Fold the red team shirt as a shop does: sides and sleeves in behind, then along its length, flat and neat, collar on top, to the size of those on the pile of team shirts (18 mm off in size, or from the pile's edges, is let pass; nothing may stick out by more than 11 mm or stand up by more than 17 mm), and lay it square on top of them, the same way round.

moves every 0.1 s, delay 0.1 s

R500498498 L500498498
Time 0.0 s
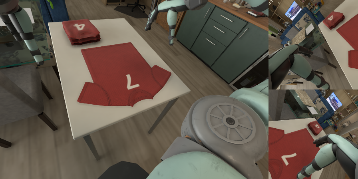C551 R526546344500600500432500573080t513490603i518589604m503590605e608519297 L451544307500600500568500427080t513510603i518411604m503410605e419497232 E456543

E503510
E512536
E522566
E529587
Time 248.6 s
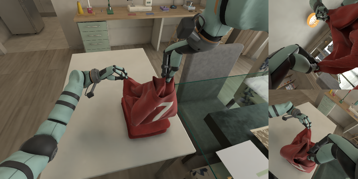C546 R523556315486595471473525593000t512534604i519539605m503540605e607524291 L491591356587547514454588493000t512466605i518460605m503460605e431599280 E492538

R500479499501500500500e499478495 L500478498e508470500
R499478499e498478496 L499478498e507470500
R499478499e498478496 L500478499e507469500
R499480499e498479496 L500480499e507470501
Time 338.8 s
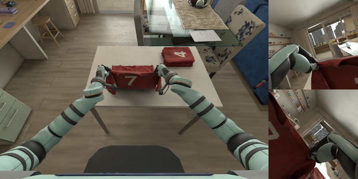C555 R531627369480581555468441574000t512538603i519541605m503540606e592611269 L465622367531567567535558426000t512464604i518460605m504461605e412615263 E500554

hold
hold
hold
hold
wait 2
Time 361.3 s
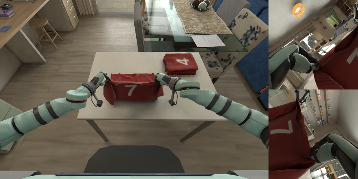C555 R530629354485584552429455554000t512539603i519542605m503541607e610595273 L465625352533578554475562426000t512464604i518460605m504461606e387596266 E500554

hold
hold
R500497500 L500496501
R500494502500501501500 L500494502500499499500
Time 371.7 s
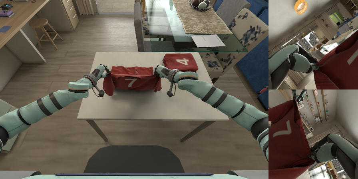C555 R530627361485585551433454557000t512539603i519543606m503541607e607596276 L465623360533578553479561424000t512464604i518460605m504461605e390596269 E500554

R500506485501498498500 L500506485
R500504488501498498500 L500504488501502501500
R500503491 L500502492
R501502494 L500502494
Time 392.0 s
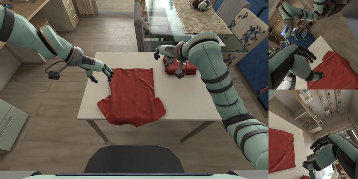C555 R529590352503594533429478567037t513514604i518564605m503564605e588600288 L469591326509600502401509491038t513486604i518436605m503436605e409496289 E500554

R493477520501496496500 L516478506500511504500e521491503
R493479518500496497500 L515480505500510504500e516495503
R493482515500496497500 L513484504500508503500e512498504
R494486513 L510487503500507502500e508501505
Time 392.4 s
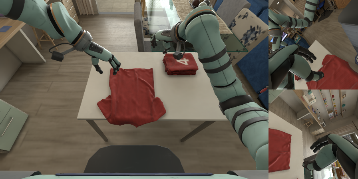C555 R526580362506594532423484562037t513514604i518564605m503564605e583588300 L476582329502600500400502509038t513486604i518436606m503436605e419491289 E500554

R496489509501499498500 L508490502500505502500e504502504
R497492505501499499500 L505493501500503501500e502503503
Le501502502
R500498499500499500500
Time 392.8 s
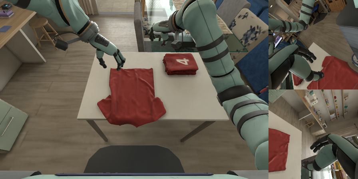C555 R524576366508594533422485560037t513514604i518564605m503564605e582585302 L479578330500600500401500515038t513486604i518436605m503436605e421491290 E500554

hold
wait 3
R500498498
L500498498
R500498498
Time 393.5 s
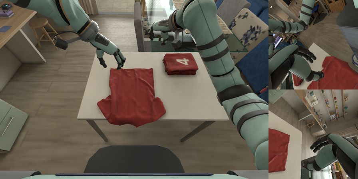C555 R524576366508594533421485560037t513514604i518564605m503564605e582584302 L480578330500600500401500515038t513486604i518436606m503436605e421491290 E500554

hold
hold
hold
B503502505
B512509519
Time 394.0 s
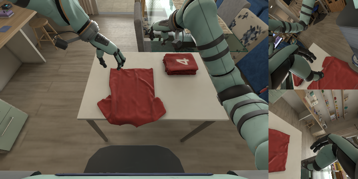C555 R524576366508594533421485560037t513514604i518564605m503564605e582584303 L480578330500600500401500515038t513486604i518436605m503436605e421491290 E500554

L498500500 B522518536
B529525550
B533529556
B532528555
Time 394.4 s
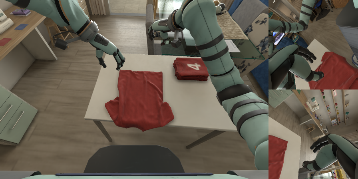C555 R523576366507594533421485560037t513514604i518564605m503564605e576584308 L478578331500600501401500515038t513486604i518436606m503436605e415492292 E500554

B527523546
B517515530
hold
hold
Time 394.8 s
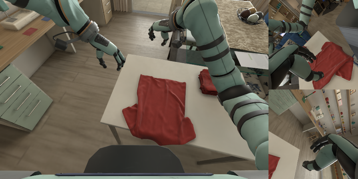C556 R525576364508594532421487560037t513514604i518564605m503564605e586584298 L480579328501600500401501515038t513486604i518436605m503436605e424490286 E500554

hold
R501500501
hold
hold
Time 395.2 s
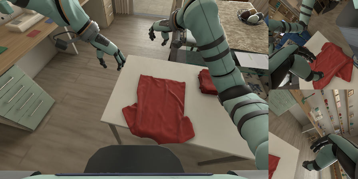C555 R524575366507594534421485560037t513514604i518564605m503564605e580585305 L479578330500600501401500515038t513486604i518436606m503436605e419491292 E500554

R496499501
hold
hold
hold
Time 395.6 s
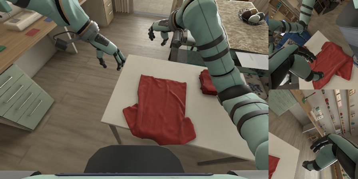C556 R524576365508594533421486560037t513514604i518564605m503564605e582584302 L480578330500600500401500515038t513486604i518436606m503436605e421491289 E500554

L501499499
R499503501e503500501 L499503501
R498507501e508501502 L499507501e498510503
R499511500e510504503 L499511500e497515503
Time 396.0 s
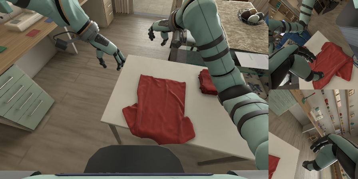C555 R524576366508594533421485560037t513514604i518564605m503564605e582584303 L479579330500600500401500515038t513486604i518436606m503436605e420492291 E500554

R500513499e510508504 L500514499e497518502
R501517498e510512504 L500517498e497521503
R501521498e510515503 L500521498e497524505
R500524499e509517503 L501525499e497525507
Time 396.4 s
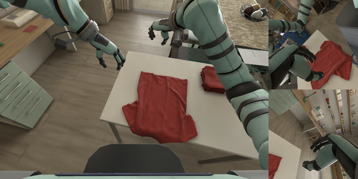C556 R524577363508594533421486560037t513514604i518564605m503564605e588581302 L479579328500600500401500515038t513486604i518436606m503436605e419493290 E500554

R500523500e507517503 L500524499e498525507
R500520500e506516504 L499519499499500500500e498522505
R499518499499500500500e505516505 L500518499e498521504
R500519498e505517505 L500519498e498521504
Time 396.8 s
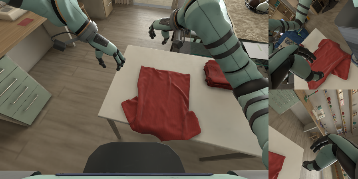C558 R524578361508594533421486560037t513514604i518564605m503564605e591578300 L479580325500600500401500515038t513486604i518436605m503436605e418492288 E500554

R500518498e505516505 L500518499e498520504
R500516499e505516505 L500516499e498520504
R500518499e505517505 L500518499e498521505
R500519499e505517505 L500519499e498521505
